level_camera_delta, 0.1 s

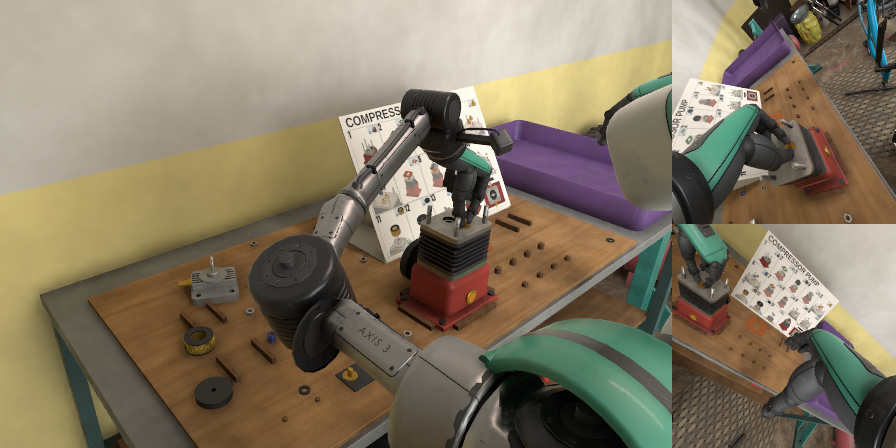R 491 292 841, -1 100 0, -64 -1 77, 96, tips 15 -12 123, 21 106 124, 4 106 125, -13 107 122, -28 104 102. L 211 396 795, -1 100 0, -70 -1 -71, 0, tips 15 -36 125, 16 -56 125, 7 -45 64, -10 -43 56, -22 -41 52. Base. Camera 578, 0 46 89, 100 -1 0

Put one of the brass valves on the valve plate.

R500500500t500500501i500500500m500501500r500500500 L500501500500500500506t500504500i499494500m500500501r500500501l500500500
